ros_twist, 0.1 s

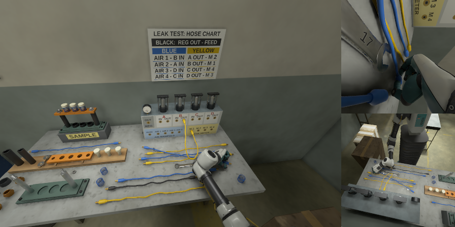R 367 -512 842, -43 -61 -67, 82 -58 0, 4, tips 18 33 106, 18 59 108, 7 44 69, -10 40 61, -21 40 55. Base. Head -22 33. Camera 83 -37 1498, 77 -31 -56, -38 -93 1

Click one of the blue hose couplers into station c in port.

twist: {linear: {x: 0.000, y: 0.000, z: 0.000}, angular: {x: 0.00, y: 0.00, z: 0.00}}
gripper: {position: 0.000}
thumb: {thumb_x: 0.000, thumb_y: 0.000, thumb_z: 0.000}
index: {index_x: 0.000, index_y: 0.000, index_z: 0.000}
middle: {middle_x: 0.000, middle_y: 0.001, middle_z: -0.019}
ring: {ring_x: 0.000, ring_y: 0.000, ring_z: 0.000}
little: {little_x: -0.006, little_y: -0.005, little_z: -0.012}
cmd_vel: {linear: {x: 0.000, y: 0.000}, angular: {z: 0.00}}
head: {pan: 0.00, tilt: 0.00}
